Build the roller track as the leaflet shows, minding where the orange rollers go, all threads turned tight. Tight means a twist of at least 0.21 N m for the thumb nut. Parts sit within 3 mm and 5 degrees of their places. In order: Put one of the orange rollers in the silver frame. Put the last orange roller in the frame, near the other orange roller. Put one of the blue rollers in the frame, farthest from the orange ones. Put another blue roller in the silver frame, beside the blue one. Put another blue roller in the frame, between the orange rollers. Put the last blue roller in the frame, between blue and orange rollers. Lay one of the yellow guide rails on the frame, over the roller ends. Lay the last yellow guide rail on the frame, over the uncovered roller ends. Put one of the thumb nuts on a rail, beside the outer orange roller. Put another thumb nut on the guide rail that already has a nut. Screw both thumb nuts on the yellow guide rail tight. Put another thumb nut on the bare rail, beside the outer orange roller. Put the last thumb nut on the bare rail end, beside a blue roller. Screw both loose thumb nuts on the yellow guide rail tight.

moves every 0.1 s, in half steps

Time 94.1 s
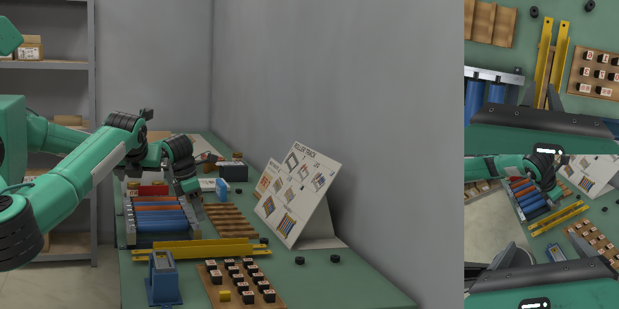C511 R451586587509566575599500488110e413578464 L482629644533594508522500403024e415599716

L503540497
L497520503
hold
R497498500
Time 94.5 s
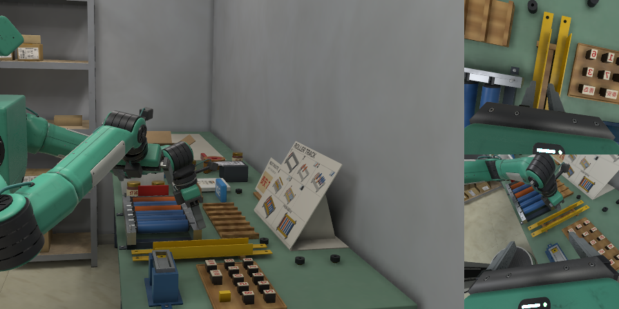C511 R451585587509566575599500488110e413578464 L482633644533594508522500403024e414601716

L499498502
hold
hold
L497498503
L496498505
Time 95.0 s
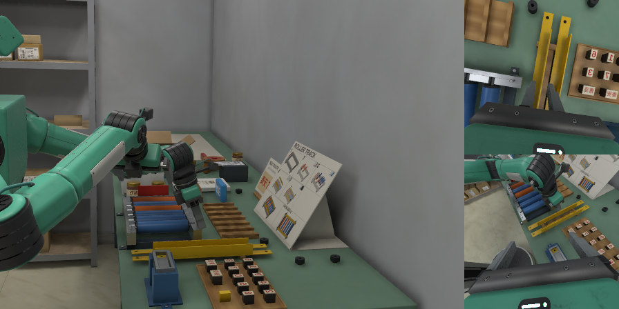C511 R451585587509566575599500488110e413578464 L482633644533594508522500403024e414601716

hold
hold
hold
L498514499
L500530497
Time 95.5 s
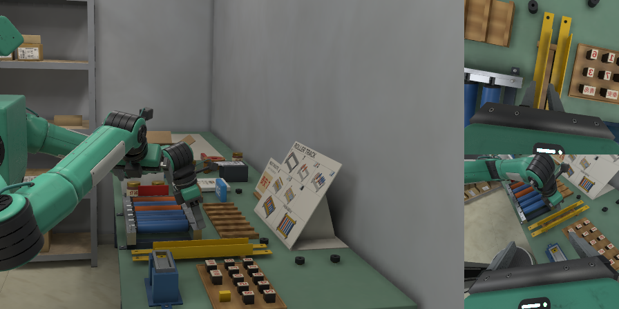C511 R451585587509566575599500488110e413578464 L482634644533594508522500403024e414602716

L498546496
L498552496500502500500
L498548499
L499536502
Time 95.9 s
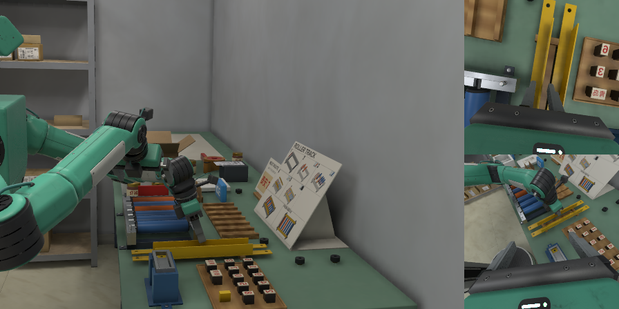C511 R451585587509566575599500488110e413578464 L483644643533594507521500402024e412606715

L497520503
hold
hold
L497498500500500500476
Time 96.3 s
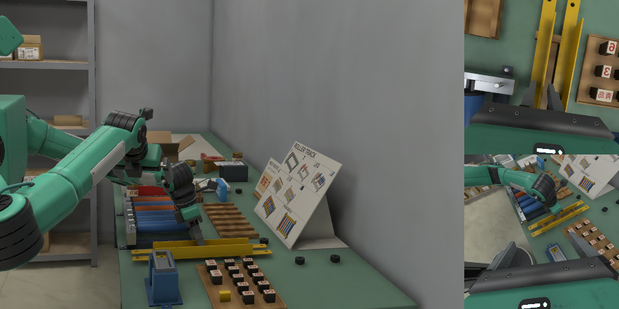C511 R451585587509566575599500488110e413578464 L482647643533594507521500402024e411607715

hold
hold
hold
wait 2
L499484502
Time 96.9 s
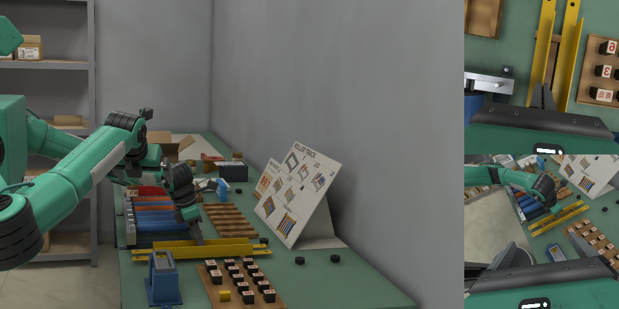C511 R451585587509566575599500488110e413578464 L482647643533594508521500402003e411607715

L499466502
L499438502
L496414502
L495398506
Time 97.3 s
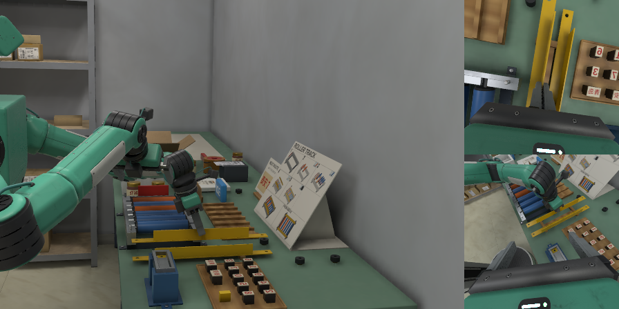C511 R451585587509566575599500488110e413578464 L482636643533594507521500402003e414602716

L494396513
L492418525500504500500
L490444533500512500500
L489470535500522500500
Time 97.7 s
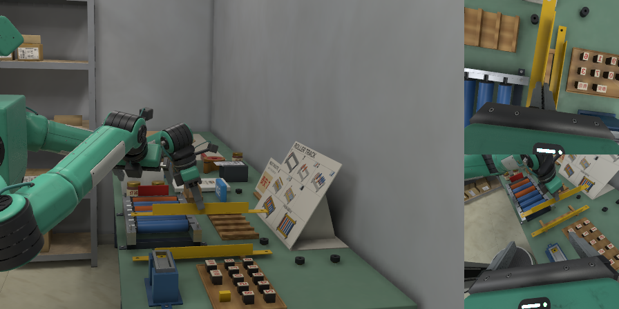C511 R451585587509566575599500488110e413578464 L481620647533594506518500402003e414594719

L490482533500532500500
L489488535500538500500
L486490541498538499500
L484494547498538499500
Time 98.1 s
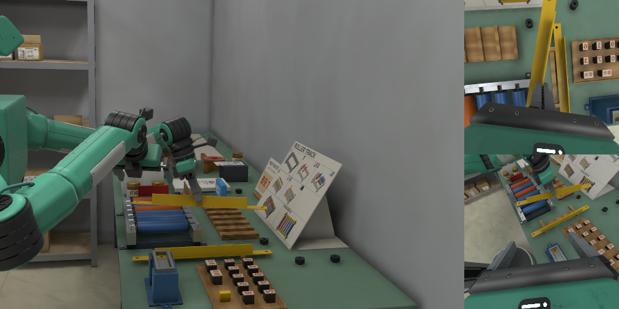C511 R451585587509566575599500488110e413578464 L479617655534594498493500400003e409593728

L484498552500538500500
L484498555500538500500
L483498557500538500500
L482496555500538500500
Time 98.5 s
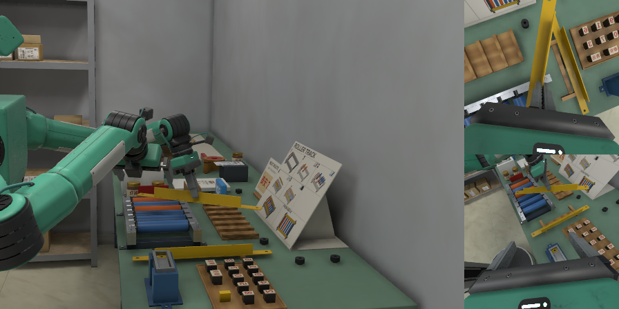C511 R451585587509566575599500488110e413578464 L477617666531594488465500406003e400592739

L481498553500538500500
L481498553501538498500
L483498554501538498500
L482496555500540500500
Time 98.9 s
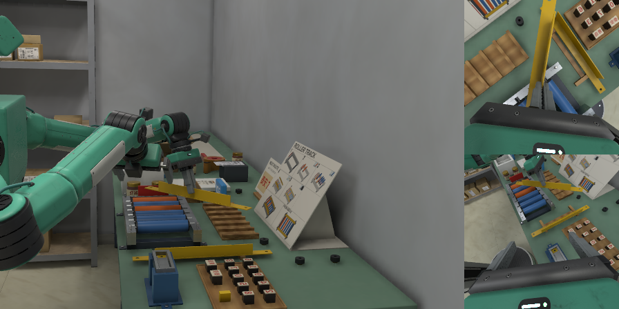C511 R451585587509566575599500488110e413578464 L473617677527594480441500419003e391591747

L482498555500538500500
L482496555500538500500
L480496554500538500500
L480498554500540500500
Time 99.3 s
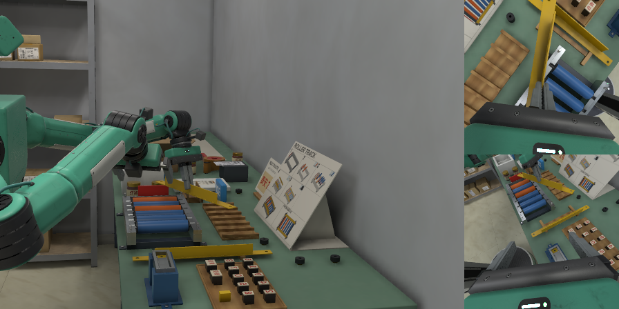C511 R451585587509566575599500488110e413578464 L470617688520594473421500439003e383590752

L480498554500540500500
L482498555501538498500
L481498553501538498500
L484502544500536500500
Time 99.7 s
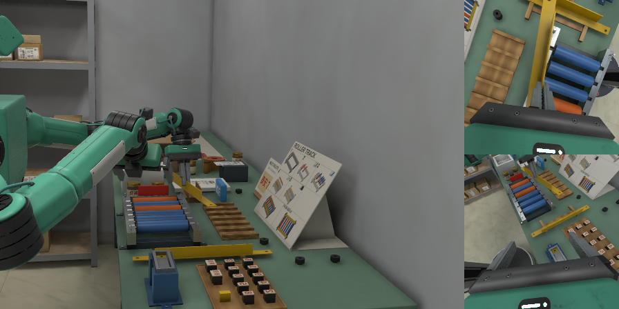C511 R451585587509566575599500488110e413578464 L466617699512594469407500464003e378589756

L487508534500530500500
L492530525500518500500
L493548518
L495550509
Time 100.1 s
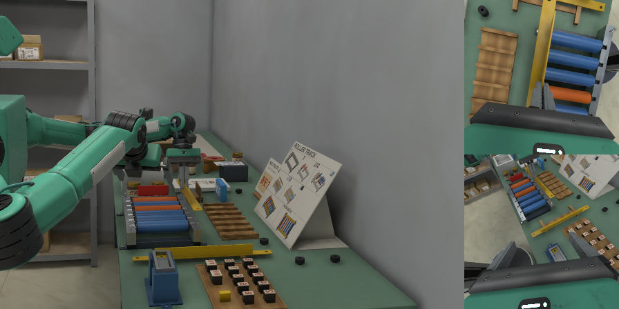C511 R451585587509566575599500488110e413578464 L464623705507594467402500478003e375590757

L497536503501500498500
L497516500
L498504499
hold
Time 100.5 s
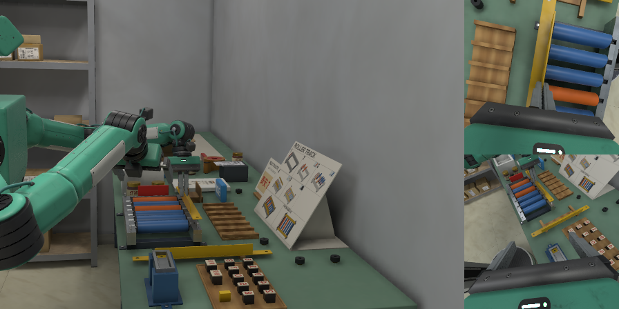C511 R451585587509566575599500488110e413578464 L464628706508594467402500478003e374592757

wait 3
L498496499
L497496497
L497496497
L498496499
hold
hold
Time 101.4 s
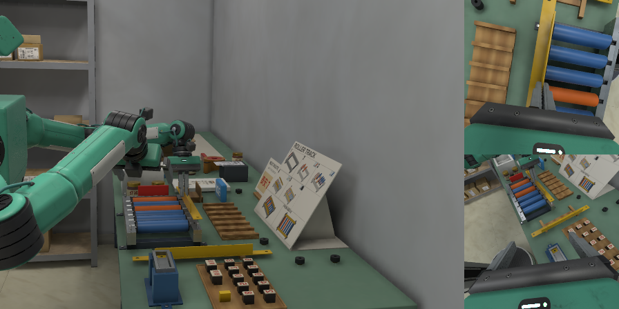C511 R451585587509566575599500488110e413578464 L464628705508594467402500478003e374592757

L501504496
L502512491
L501510493500502500500
hold
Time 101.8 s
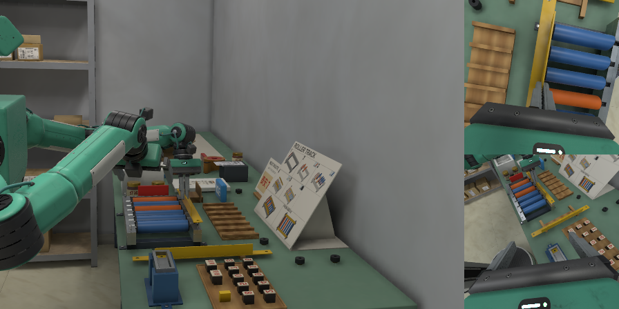C511 R451585587509566575599500488110e413578464 L465630704507594467402500479003e375593756

hold
hold
L499498502500498500500
L500500503
hold
